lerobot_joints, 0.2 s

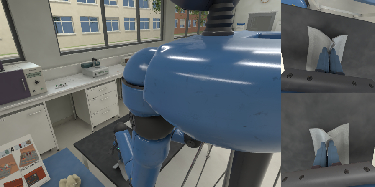R joints -11 4 101 -1 -103 -79, 462 -145 95, 5 0 -100, -100 0 -5, 8. L joints -26 9 94 -1 -101 -64, 462 34 95, 5 -1 -100, 100 0 5, 8. Torso joints 816. Base. Camera -127 478 832, 63 -67 -39, -74 -68 -3
{"right_j1.pos": -10.8, "right_j2.pos": 3.8, "right_j3.pos": 101.4, "right_j4.pos": -0.6, "right_j5.pos": -102.6, "right_j6.pos": -79.1, "right_grip.pos": 8, "left_j1.pos": -25.9, "left_j2.pos": 9.3, "left_j3.pos": 94.4, "left_j4.pos": -0.8, "left_j5.pos": -101.2, "left_j6.pos": -64.1, "left_grip.pos": 8, "t1.pos": 816.1, "forward.pos": 0.0, "left.pos": 0.0, "turn_left.pos": 0.0}

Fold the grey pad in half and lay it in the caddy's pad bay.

{"right_j1.pos": -10.9, "right_j2.pos": 3.5, "right_j3.pos": 106.3, "right_j4.pos": -1.1, "right_j5.pos": -105.2, "right_j6.pos": -79.3, "right_grip.pos": 7, "left_j1.pos": -26.7, "left_j2.pos": 9.1, "left_j3.pos": 99.2, "left_j4.pos": -2.2, "left_j5.pos": -104.0, "left_j6.pos": -64.0, "left_grip.pos": 6, "t1.pos": 816.2, "forward.pos": 0.0, "left.pos": -0.1, "turn_left.pos": 0.0}
